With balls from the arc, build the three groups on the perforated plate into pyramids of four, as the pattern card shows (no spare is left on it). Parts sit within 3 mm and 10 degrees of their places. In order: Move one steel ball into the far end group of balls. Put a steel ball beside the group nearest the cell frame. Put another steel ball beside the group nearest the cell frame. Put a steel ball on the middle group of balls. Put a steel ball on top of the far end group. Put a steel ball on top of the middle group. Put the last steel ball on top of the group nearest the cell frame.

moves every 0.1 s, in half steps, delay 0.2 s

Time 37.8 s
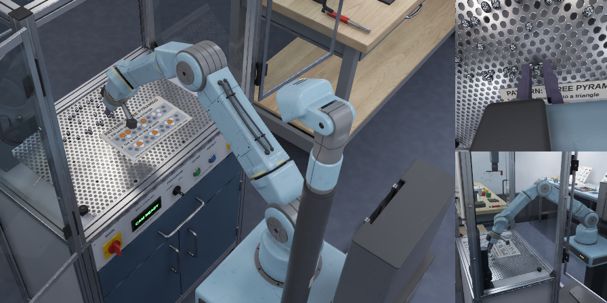C547 R422820582465590528562500578017e493728526

R500482566
R499494578501500502500
R501508577
R500516564
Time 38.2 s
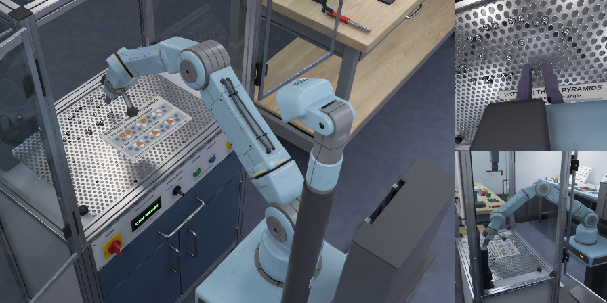C547 R422814590465590528562500578017e495731529

R499518544
R501516527
R501506511
hold
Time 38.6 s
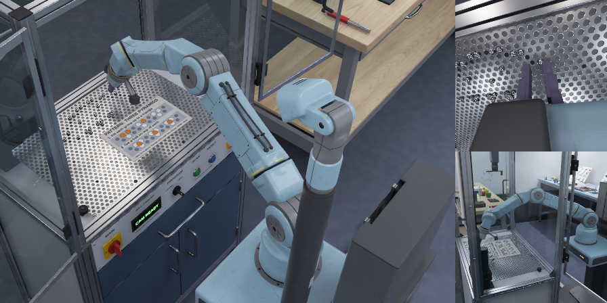C547 R422817604465589528562500578017e495743537

hold
hold
R500512500
R500522500
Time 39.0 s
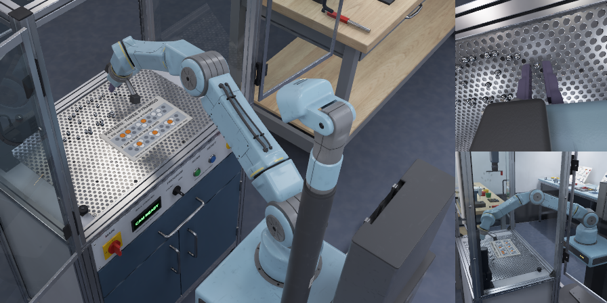C547 R422818606465589528562500578017e495744538

R500522500
R501514502
R501510502
R501506502
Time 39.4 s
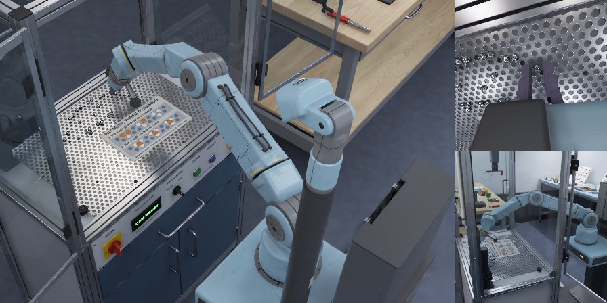C547 R422822606465589528562500578017e494746538

hold
R500500500500500500493
hold
hold
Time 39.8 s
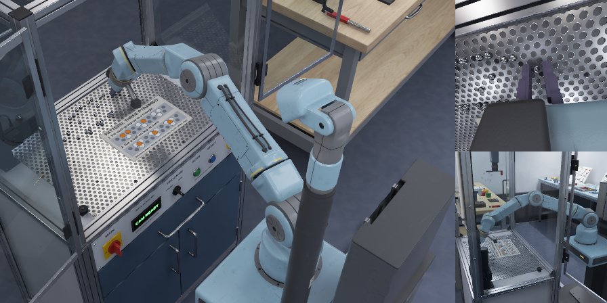C547 R422823606465589528562500578017e494747539

R500500500500500500497
hold
hold
R500498500
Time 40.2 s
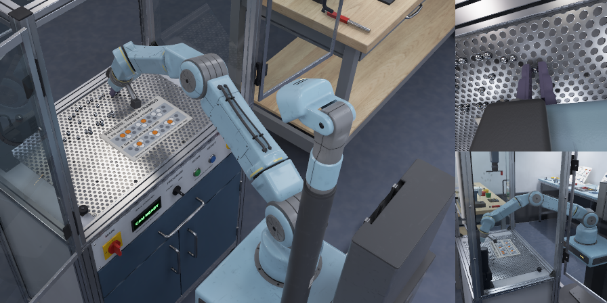C547 R422823606465589528562500578011e494747539

R500488500
R499476498
R497468481
R492466461
R485470440
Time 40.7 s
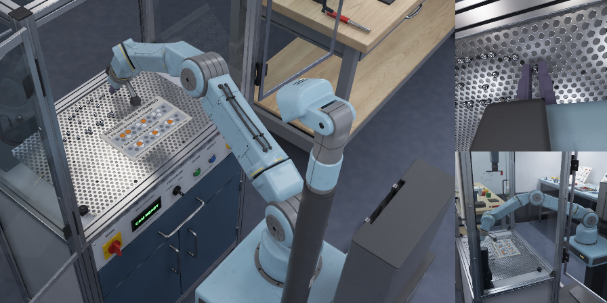C547 R422819605465589528562500578011e494745538

R482480425
R481488415499500498500
R482496417
R481504424
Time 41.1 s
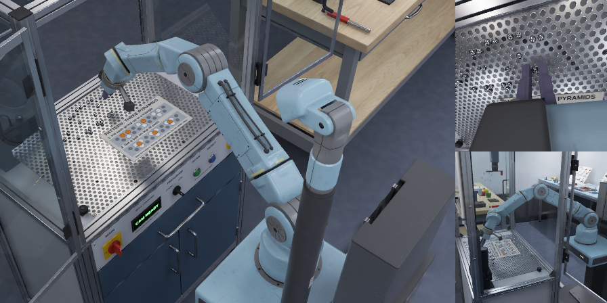C547 R419814591465589528562500578011e493734531

R486508437
R491510455
R495508473499500498500
R497506486
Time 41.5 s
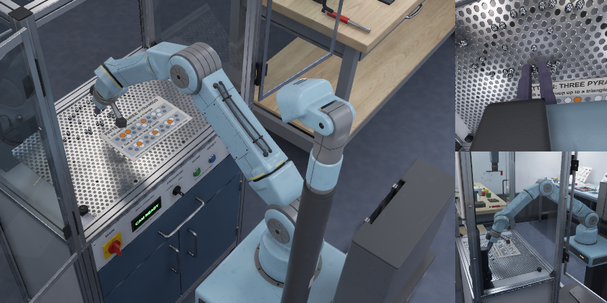C547 R416815576465589528563500578011e489727521

hold
R500500500
hold
R500502500
R500514500
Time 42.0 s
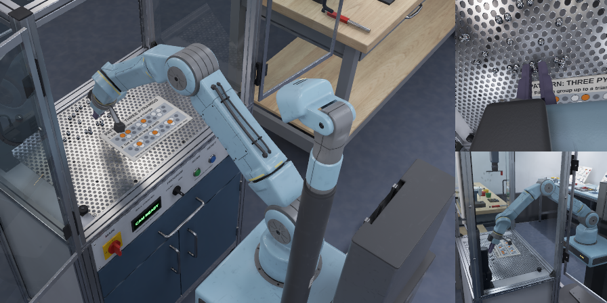C547 R415816573466590528563500578011e488726519

R500524500
R498524501
R500514500
R500506500
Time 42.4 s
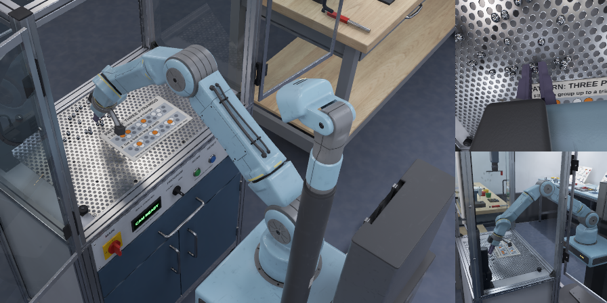C547 R415819573466590527563500578011e487727520

R500504500500500500506
hold
hold
hold
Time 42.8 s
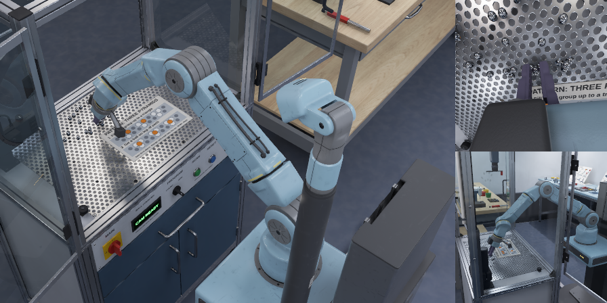C547 R415821573466590527563500578016e487728520

hold
R500498500
R499494498
R499486498
R496480497
R480478488500502500500
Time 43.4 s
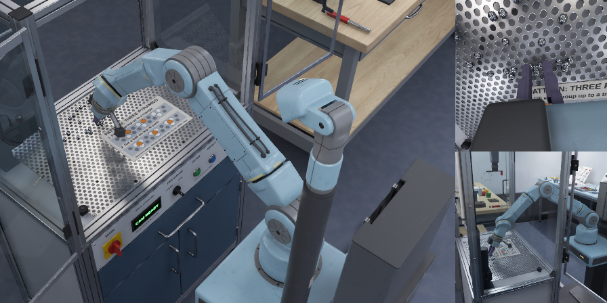C547 R415820573466590528563500578017e487728520

R461482478501504502500
R442488468501504502500
R432496464500504500500
R432506464502504499500
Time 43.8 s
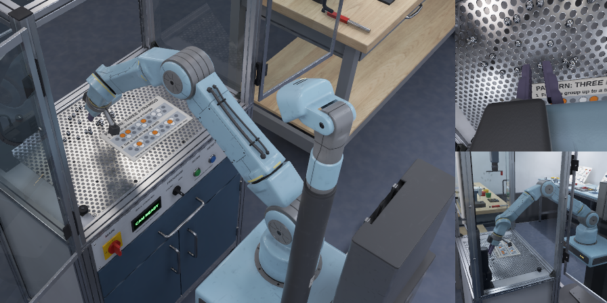C547 R410816571466590528564500577017e485727517

R442512468503504501500
R461512478
R477510487
R491506496500502500500
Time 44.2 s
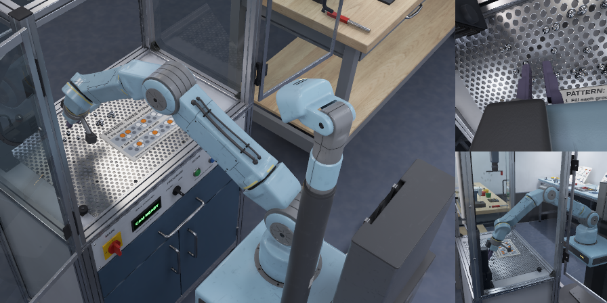C547 R397817563466589530566500575017e475733510

hold
hold
hold
R499512498
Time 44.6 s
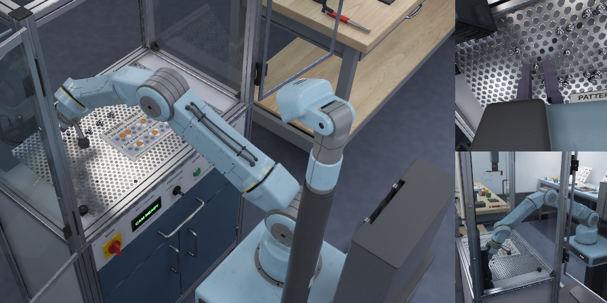C547 R394818561467589530567500574017e472735508

R499524498
R500524500
R500514500
R501508502
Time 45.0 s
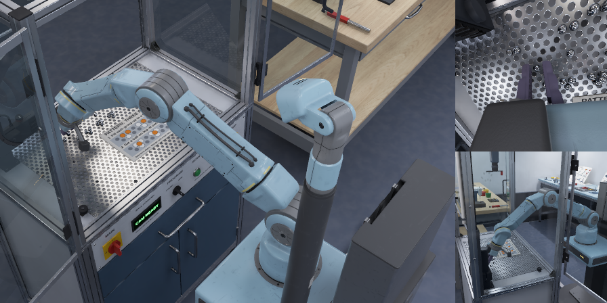C547 R394821561467589530567500575017e472737508

R501506502
hold
hold
R500500500500500500493
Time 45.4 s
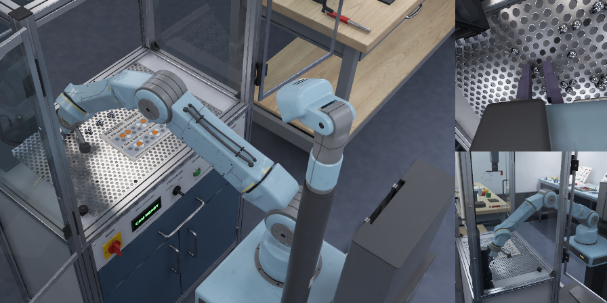C547 R394823561466589530567500575017e471738509

hold
hold
hold
R500500500500500500497
hold
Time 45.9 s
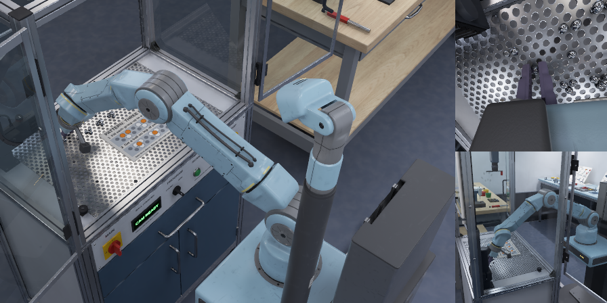C547 R394823562466589530567500575011e471738509

R500498500
R500488500
R503474501
R517462502500498500500e525470509
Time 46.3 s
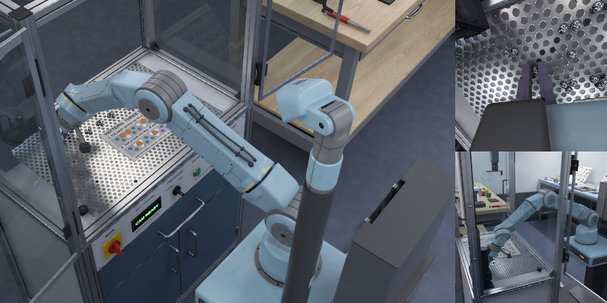C547 R394823561467589530567500575011e471738509

R533458507498496501500e537458514
R552472512497494499500e541456516
R560490510499494498500e542460518
R550506509499496498500e532476517
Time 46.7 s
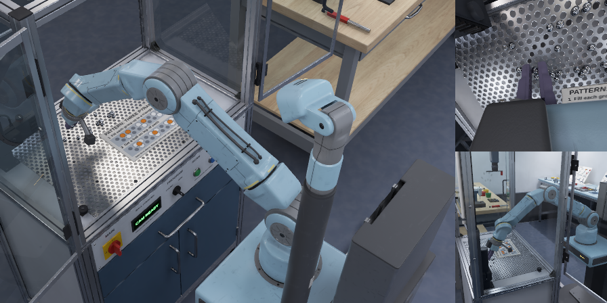C547 R399815563466589529565500576011e476732510

R531512506499496498500
R513510502
hold
hold
